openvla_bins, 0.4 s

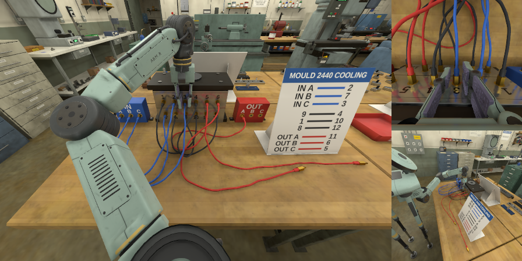R -47 -118 555, 0 76 65, -100 1 -2, 25. Base. Head -14 41. Camera 406, 0 -75 -66

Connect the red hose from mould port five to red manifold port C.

128 128 122 128 128 128 56 128 128 128 128 128
